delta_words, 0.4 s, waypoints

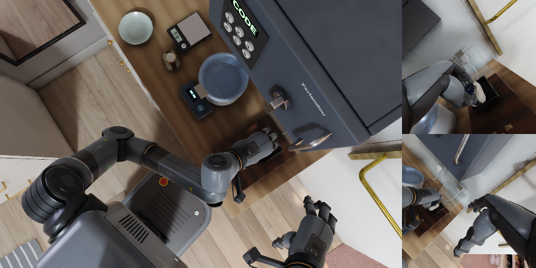R 206 699 -126, 0 100 0, 68 0 73, 96, tips 17 -13 122, 29 106 123, 6 107 125, -18 107 121. L 179 914 53, 24 96 15, -81 29 -51, 28, tips 16 -25 123, 26 -69 125, 6 -70 124, -14 -65 121. Camera 1906, 0 100 10, 100 0 0

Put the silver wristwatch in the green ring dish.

R right 0 L left 42 up 54 away 26 tipnear 2 ccw 5 tipleft 1 close 15t502486496i499508498m500504499r500500500
